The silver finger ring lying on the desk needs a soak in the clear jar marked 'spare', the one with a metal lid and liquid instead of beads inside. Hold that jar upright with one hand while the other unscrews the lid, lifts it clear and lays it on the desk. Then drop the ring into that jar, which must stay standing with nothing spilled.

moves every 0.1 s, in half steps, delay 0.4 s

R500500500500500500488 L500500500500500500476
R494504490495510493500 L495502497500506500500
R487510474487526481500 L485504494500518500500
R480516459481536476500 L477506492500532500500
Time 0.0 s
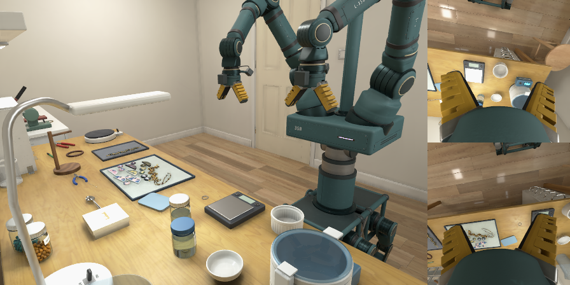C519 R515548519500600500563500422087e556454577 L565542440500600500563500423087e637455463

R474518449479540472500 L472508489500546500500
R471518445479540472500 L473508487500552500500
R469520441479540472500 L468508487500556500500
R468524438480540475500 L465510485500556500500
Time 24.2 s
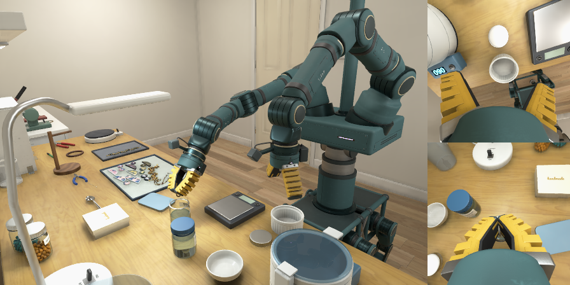C519 R469595424456571445422500563000e528554526 L540586409499600500480500598087e595491455

hold
R500500500
hold
hold
hold
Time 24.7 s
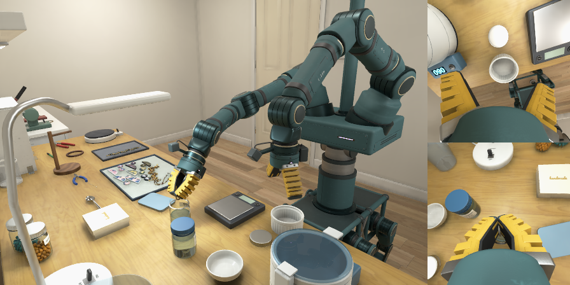C519 R469595424456571445422500563000e528555526 L540586409500600500480500598087e595491455

hold
hold
R502472513
R505444528
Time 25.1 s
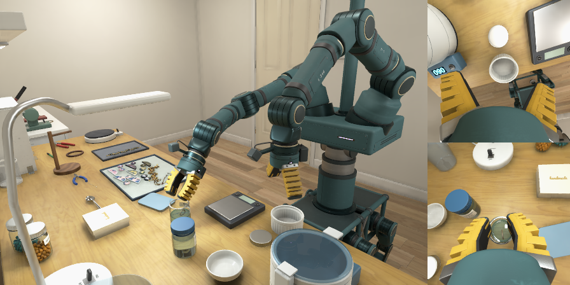C519 R469595424456571445422500563030e528555526 L540586409500600500480500598087e595491455

R502428549
R500434562500500500540
R494446568500500500540e466492577
R492458564500500500540e473494568
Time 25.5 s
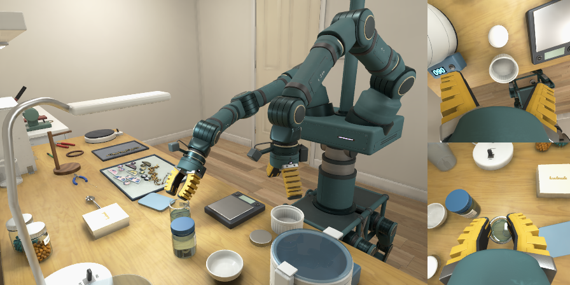C519 R470591425456571445422500563030e525553531 L540586409500600500480500598087e595491455

R492472555501500498540e481496554
R492478543501500498540
R496490523500500500519
hold
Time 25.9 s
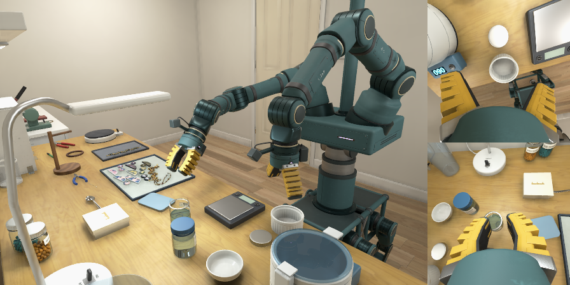C519 R469579438455570445422500563033e518551546 L540586409500600500480500598087e595491455

hold
hold
hold
hold
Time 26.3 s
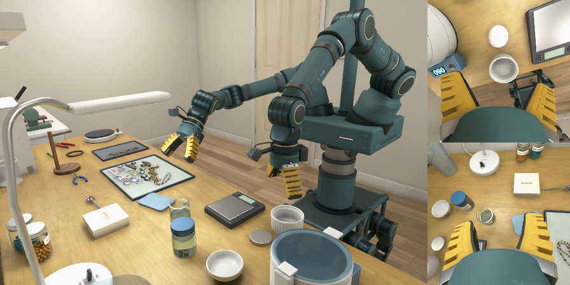C519 R468575445455570445422500563071e516550552 L540586409499600500480500598087e595491455

hold
hold
hold
hold
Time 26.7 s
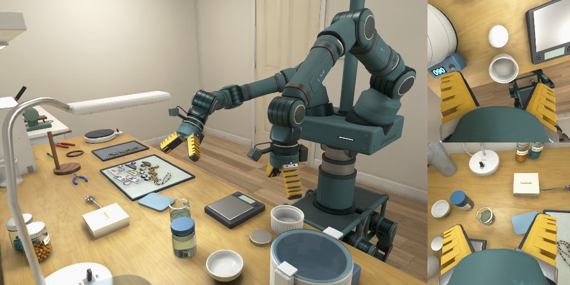C519 R468575445455570445422500563087e516550552 L540586409500600500480500598087e595491455

hold
hold
hold
hold
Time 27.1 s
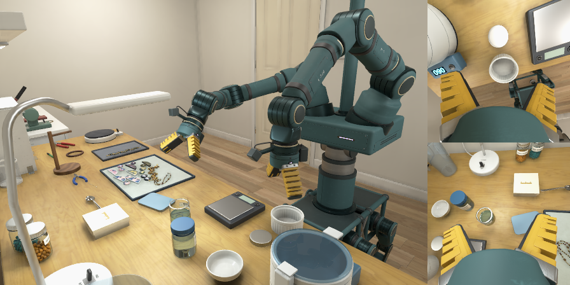C519 R468575445455570445422500563087e516550552 L540586409500600500480500598087e595491455

hold
hold
hold
hold
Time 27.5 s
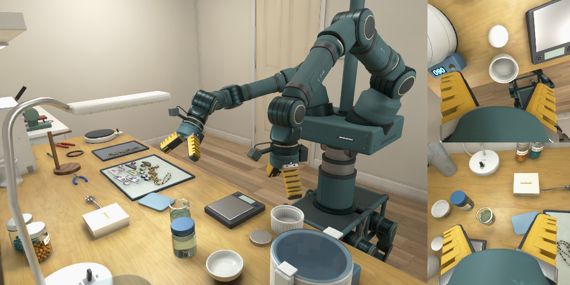C519 R468575445455570445422500563087e516550552 L540586409500600500480500598087e595491455

hold
hold
hold
hold
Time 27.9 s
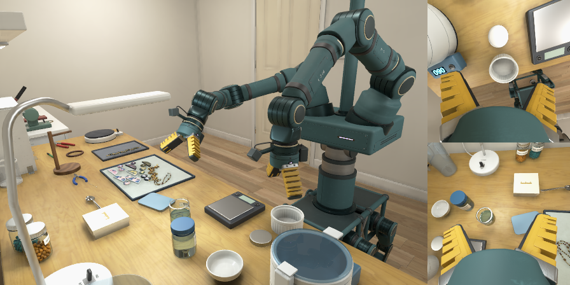C519 R468575445455570445422500563087e516550552 L540586409500600500480500598087e595491455

done
